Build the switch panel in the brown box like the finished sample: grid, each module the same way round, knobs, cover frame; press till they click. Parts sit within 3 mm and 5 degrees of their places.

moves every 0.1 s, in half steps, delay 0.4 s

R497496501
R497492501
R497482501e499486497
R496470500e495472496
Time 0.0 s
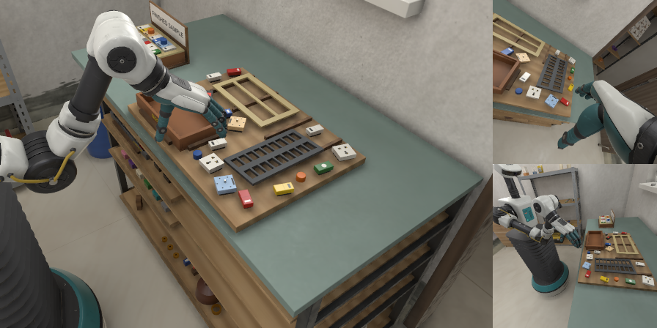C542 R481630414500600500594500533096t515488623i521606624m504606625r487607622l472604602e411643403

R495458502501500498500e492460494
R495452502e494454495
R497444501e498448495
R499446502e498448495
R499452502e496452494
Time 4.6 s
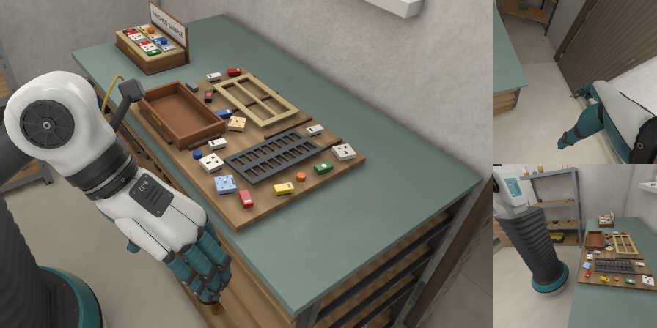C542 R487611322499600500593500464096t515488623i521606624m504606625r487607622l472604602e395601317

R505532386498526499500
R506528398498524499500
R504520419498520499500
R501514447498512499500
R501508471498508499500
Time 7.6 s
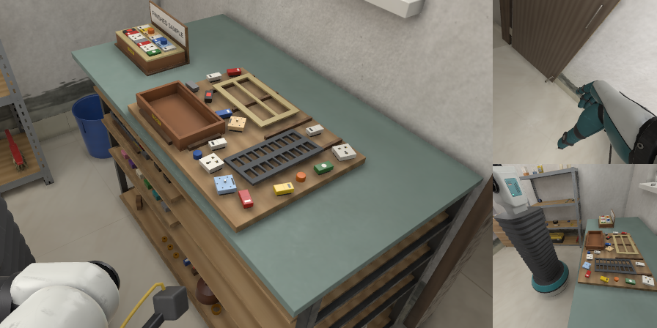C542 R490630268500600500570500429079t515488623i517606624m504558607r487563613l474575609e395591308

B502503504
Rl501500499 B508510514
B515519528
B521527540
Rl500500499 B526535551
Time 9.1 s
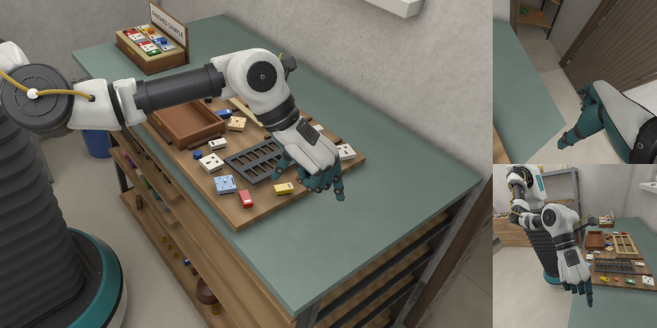C542 R537630388500600500592500461072t515488623i515606624m506544574r490540566l479539560e433591388

B515519528
B508510515
hold
hold
hold
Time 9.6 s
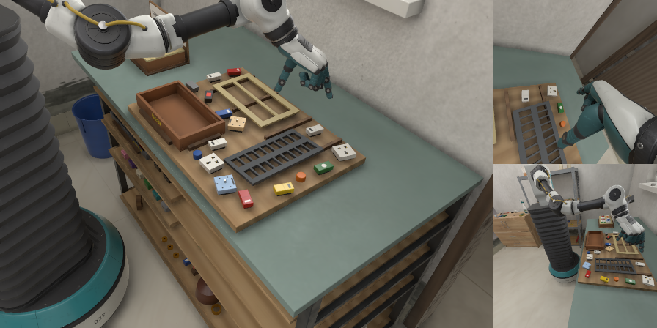C542 R542630458500600499598500482072t515488623i515606624m506544574r490540566l479539560e440591435

hold
hold
hold
hold
hold
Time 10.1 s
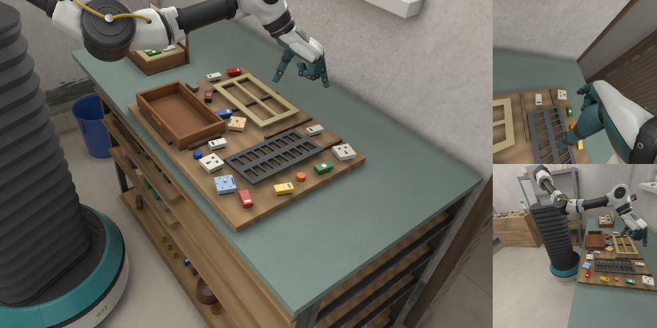C542 R542630465500600500599500484072t515488623i515606624m506544574r490540566l479539560e441591442

R496496497 E498500
R496496500 E484503
E457508
E424514
E393519
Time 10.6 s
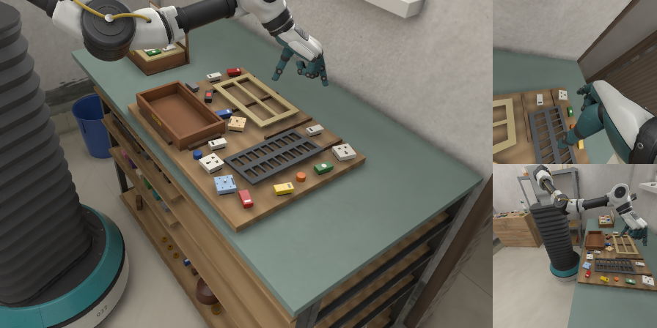C542 R541630466500600500599500484072t515488623i515606624m506544574r490540566l479539560e441591442

E370523
E359525
E360525
E374523
E399518
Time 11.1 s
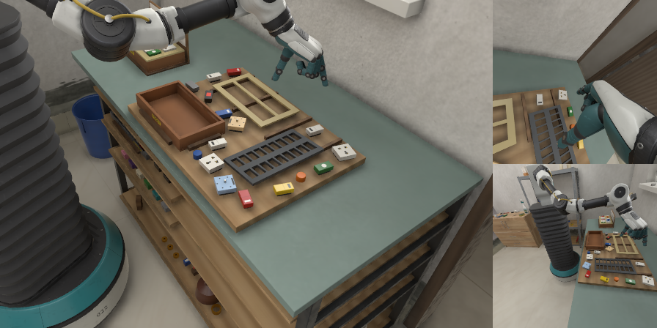C542 R541630466500600500599500484072t515488623i515606624m506544574r490540566l479539560e441592442

E434512
hold
hold
hold
hold
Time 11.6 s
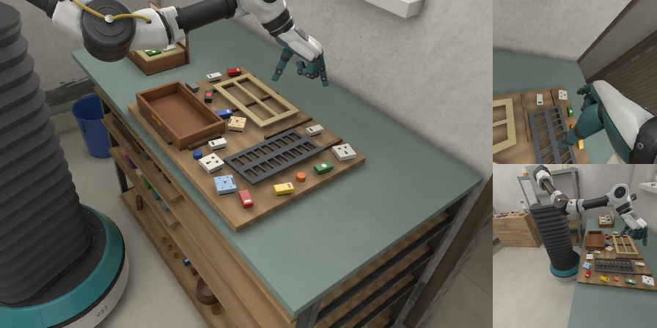C542 R541630466500600500599500484072t515488623i515606624m506544574r490540566l479539560e441592442

hold
hold
R494500498t500501500i500499500
R486526490498494500500t500505501i500496501
R478556482496484498500t500505501i500495501
R466592473494472496500t500507502i500492502
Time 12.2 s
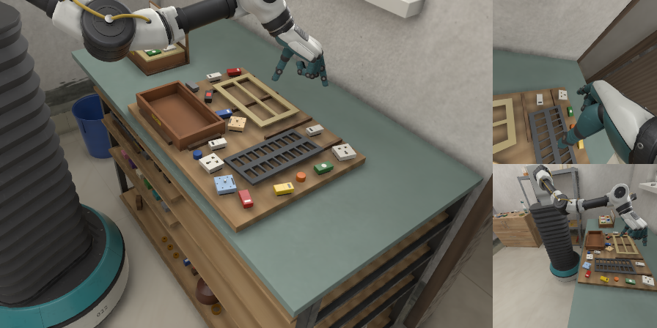C542 R541630466500600500599500484072t515488623i515606624m506544574r490540566l479539560e441592442

R457614465492464496500t500510502i500488502m500500498r500501498l500500498
R455616465490462496500t500502500i500499500m500499500r500501500l501500500
R460604469492466496500m500500501
R470574478494476496500m500500501r500500501l500500501
R480546488496484496500
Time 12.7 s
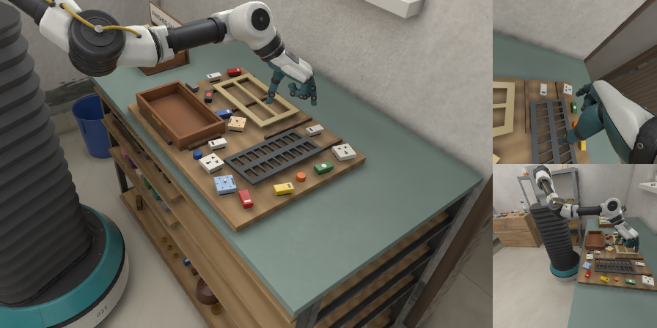C542 R536646462502600496600498499061t515495625i515598626m506544574r490540566l479539560e436594433

R490526496
R494518498
R498510502
R498504502
hold
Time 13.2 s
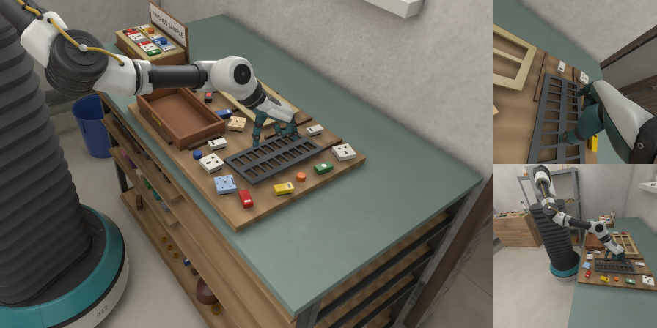C542 R529667455507599491597495523060t515496624i515598625m506544574r490541566l479539560e428601425

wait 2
R498496500
R498498500
R498510498
R498520496
R498522496
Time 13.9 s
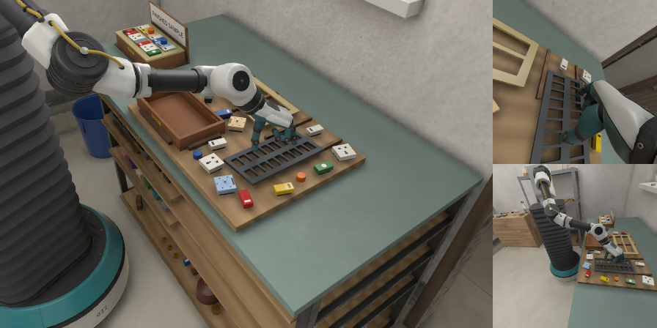C542 R529670455507599491597495523061t515495624i515598625m506544574r490541566l478539560e428602427

R498518500
R496514500
R496506502
R496500502
R496498500
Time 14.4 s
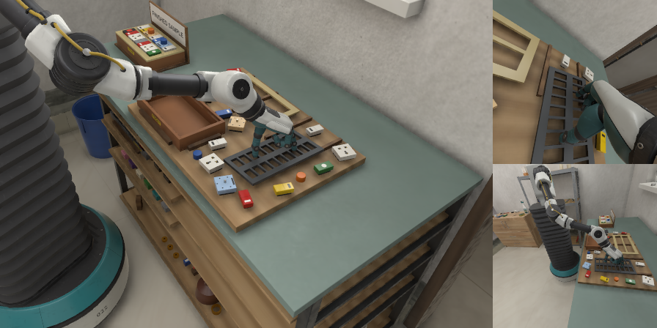C542 R529675454507599491597496523061t515495624i515598625m506544574r490541566l478539560e428604431

hold
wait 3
R498496502
hold
hold
hold
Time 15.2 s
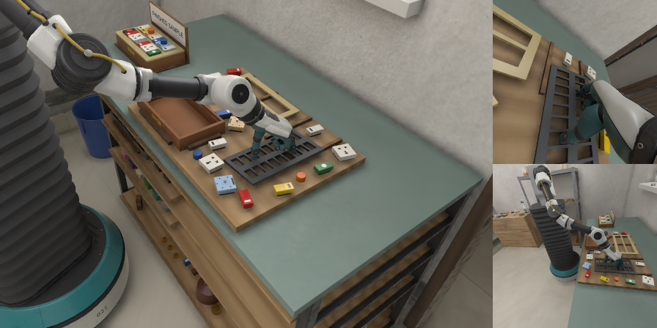C542 R529677454507599491597495523061t515495624i515598625m506544574r490541566l478539560e427605433

Rt500505500i500494500
hold
Rt500505500i500494500
hold
Rt500511501i500489501m500500498r500500498l500500498
Rt500518501i500483501m500500497r500500497l501500497
R496486502t500519501i500481501m500500497r500500497
R496470502t501521500i501480500m500500497r500500497l501501497
R492448502500498500500m500500497r500500497
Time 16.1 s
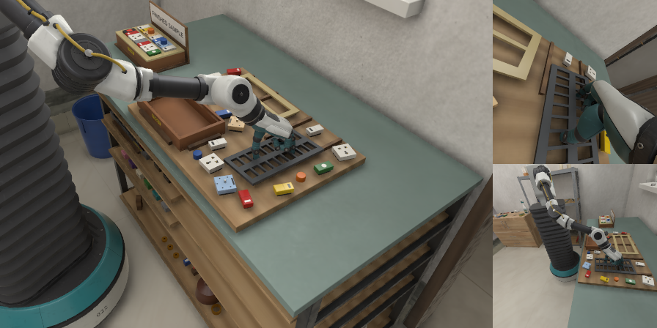C542 R529677454507599491597496523056t515498624i516594625m506544574r490541566l478539560e428605433

R482428508500496500500m500500497r500500497l501501498
R470430520502484502500m500500497r500500497l500500498
R461450537506466504500
R453472547506454504500m500500497r500501497l500500498
R447486551506450504500
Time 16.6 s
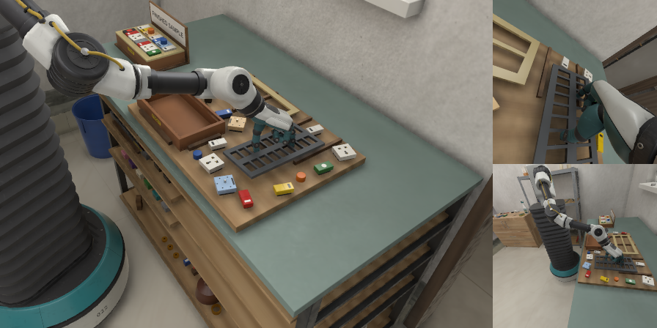C542 R528670455507599491597495524053t516500624i515593625m506544569r490541561l479540555e427603428

R443494549506450506500t500520500m500500497l500501498
R441496549506450506500m500501498r499501498
R439494549504450506500
R437494547504452506500
R435494545504454506500
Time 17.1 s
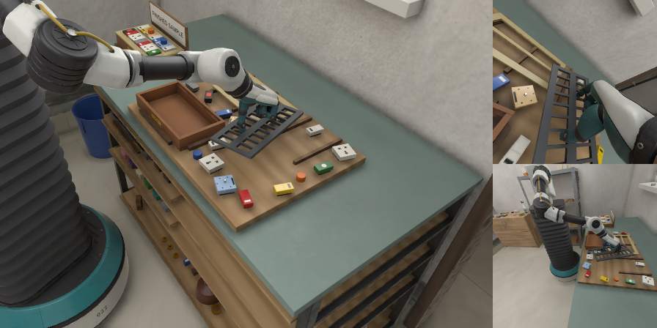C542 R517662466506600497583496556053t516500624i515593625m506544565r490541558l479540552e429590413

R431494545502454506500
R429494543502452506500
R427496543502452506500
R427494541502454506500
R425494539500454506500
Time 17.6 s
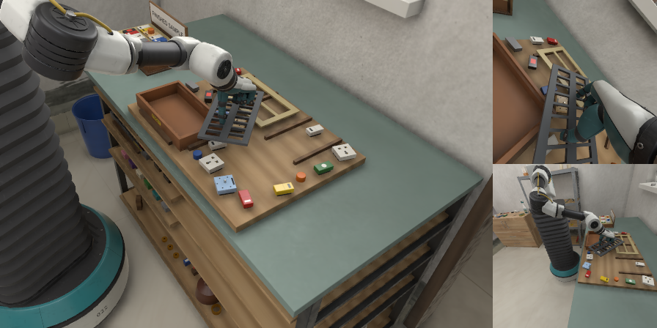C542 R500662478501600502551498586054t516500624i515593625m506545563r490542556l478541551e431582409

R421494535500454504500
R418496531500456504500
R424496525500462506500
R438496521500468504500
R454496517498474504500
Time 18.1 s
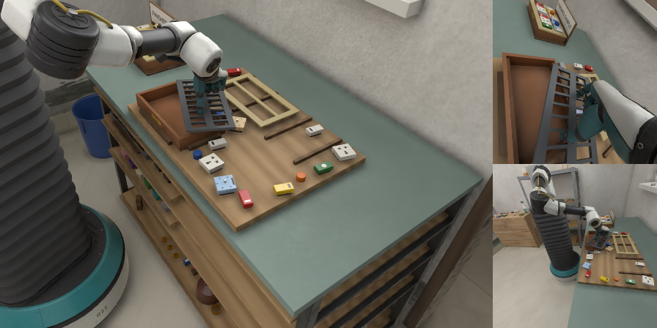C542 R480661489495600502510499600054t515500624i515593625m506545563r490542556l478541551e432581410

R472496512498484502500
R486500508500492502500
R492508504
R496510502
R500508502
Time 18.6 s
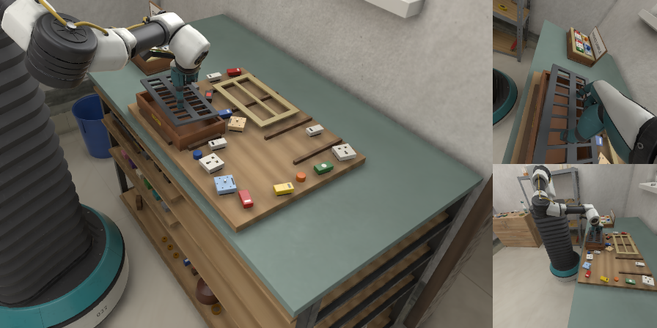C542 R464661494492600499479499598054t515500624i515593625m506545563r490542556l478541551e430587411

R500504502
hold
R498498500
hold
hold
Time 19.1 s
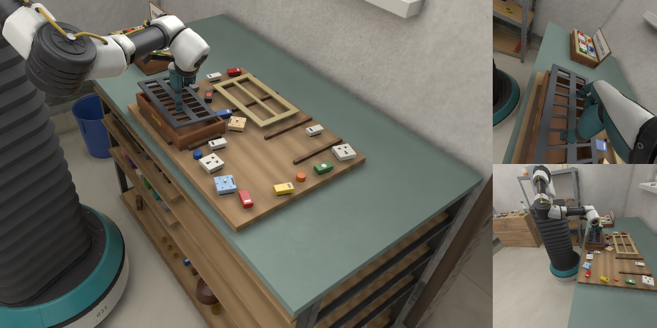C542 R463664495491600499477499597054t515500624i515593625m506545563r490542556l478541551e428592413

R498498502
hold
hold
hold
hold
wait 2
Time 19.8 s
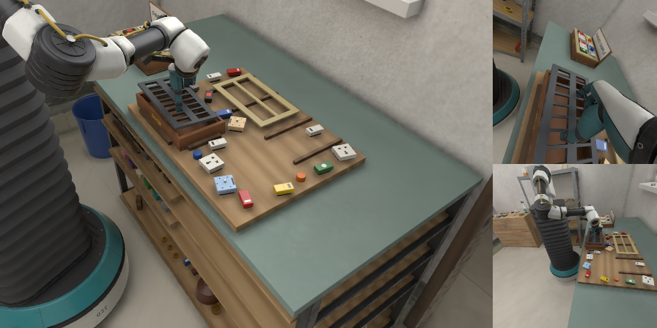C542 R463664495491600499477499597054t515500624i515593625m506545563r490542556l478541551e427593413

hold
R498498500500496498500
R498500498
R498504498500496500500
R498506498500498500500
R498506502
R500506502
R504504502
R506500502
R508498502500500498500
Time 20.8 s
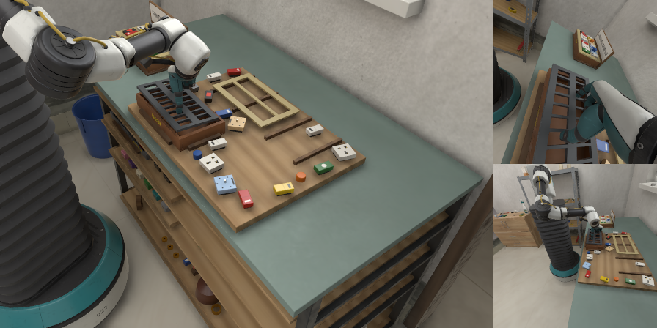C542 R463666494492600499474499597054t515500624i515593625m506545563r490542556l478541551e427594414

R506498502
R502502500502500494500
R498506500502500490500
R496508500502500488500
R496508502502500490500
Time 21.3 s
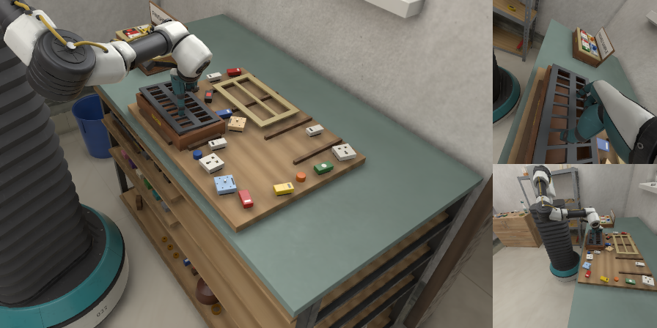C542 R464668494492600499474499597054t515500624i515593625m506545563r490542556l478541551e426596416

R498502502500500494500
R498498502
Rt498520500m500500499r500501500l500501500
hold
R500498502t499515501i500485501
